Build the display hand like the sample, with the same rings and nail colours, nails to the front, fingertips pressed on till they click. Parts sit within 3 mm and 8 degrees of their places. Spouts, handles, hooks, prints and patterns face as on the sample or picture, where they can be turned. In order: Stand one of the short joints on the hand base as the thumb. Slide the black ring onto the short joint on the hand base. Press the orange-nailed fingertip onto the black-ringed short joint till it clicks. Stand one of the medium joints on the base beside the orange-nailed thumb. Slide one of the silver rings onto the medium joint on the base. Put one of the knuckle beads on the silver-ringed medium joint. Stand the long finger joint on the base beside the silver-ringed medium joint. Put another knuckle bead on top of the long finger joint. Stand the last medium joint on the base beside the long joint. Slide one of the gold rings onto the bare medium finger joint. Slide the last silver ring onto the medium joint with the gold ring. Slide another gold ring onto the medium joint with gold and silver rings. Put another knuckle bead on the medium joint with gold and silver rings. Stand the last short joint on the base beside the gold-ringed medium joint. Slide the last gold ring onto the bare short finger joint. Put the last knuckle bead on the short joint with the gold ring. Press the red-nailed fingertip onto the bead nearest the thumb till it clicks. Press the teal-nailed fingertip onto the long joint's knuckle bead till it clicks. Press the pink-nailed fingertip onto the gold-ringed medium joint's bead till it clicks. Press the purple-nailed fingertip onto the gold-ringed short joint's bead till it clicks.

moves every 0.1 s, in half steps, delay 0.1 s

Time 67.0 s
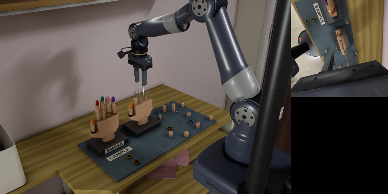C527 R493625527500600501435499576039e549534472

R593554518
R587562516
R582570517
R580572517
R578576516501500498500
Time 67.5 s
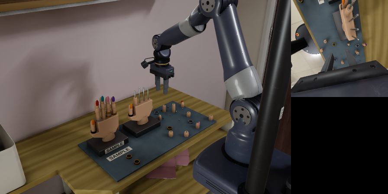C527 R517641532500600500435500576039e558532475

R577574516
R579576514
R577576516
R575578515
R571576514
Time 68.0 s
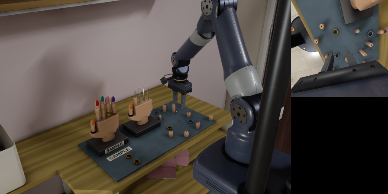C527 R538662536500600500434500576039e561537486

R561570512
R549562509
R533548507
R520532503
R508516500
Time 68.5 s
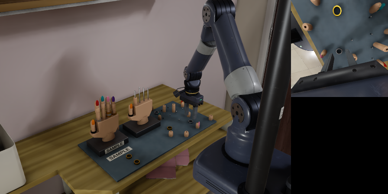C527 R551678539500600500434500576039e565546499

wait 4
R500500500
hold
hold
hold
R501512498
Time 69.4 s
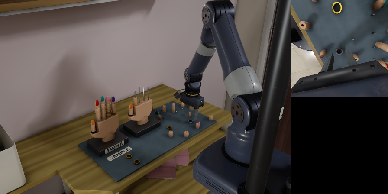C527 R552681539500600500435500576039e565547501

R499522498500500500493
R501524498
R501518498
R501510498
hold
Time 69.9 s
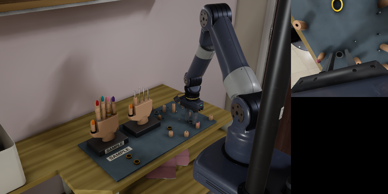C527 R552686539500600500434500576036e563550504

hold
R502500499500500500468
hold
hold
hold
